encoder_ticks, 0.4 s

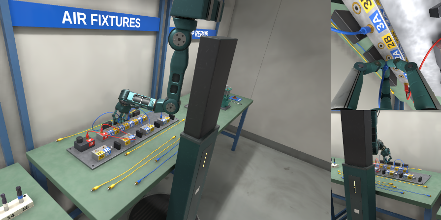R joints -26 -6 104 -46 -81 -86, 417 63 90, 30 4 -95, -48 87 -12, 7, tips 0 -10 151, 10 6 150, -11 6 151. Torso joints 831. Base. Camera -463 875 730, 50 -76 -41, -80 -59 12
1747,1975,3229,1519,1130,1065,7,0,-10,151,10,6,150,-11,6,151,831,0,0,2048

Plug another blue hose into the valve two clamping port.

1747,1976,3211,1517,1142,1078,12,0,9,139,-14,-8,132,15,-9,132,831,0,0,2048
